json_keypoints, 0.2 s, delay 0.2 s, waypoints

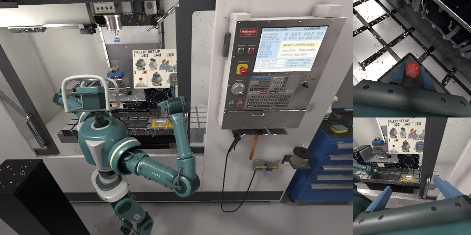R 334 -210 1453, 52 76 -39, 85 -50 17, 110. L 206 573 1006, 7 58 -81, 99 -13 -1, 35. Base. Camera -171 -826 1886, 55 63 -55, 74 -67 -3
{"right": {"points": [271.0, -300.9, 1500.1, 278.3, -177.8, 1441.6, 388.9, -242.5, 1463.8]}, "left": {"points": [197.6, 502.8, 1103.4, 233.4, 569.0, 1006.0, 179.1, 576.2, 1006.4]}, "base": [0.0, 0.0, 0.000]}

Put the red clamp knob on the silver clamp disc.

{"right": {"points": [271.7, -300.4, 1500.8, 279.0, -177.3, 1442.3, 389.6, -242.0, 1464.5]}, "left": {"points": [198.4, 502.3, 1128.5, 217.0, 570.7, 1031.2, 197.1, 573.3, 1031.3]}, "base": [0.1, 0.0, 0.000]}
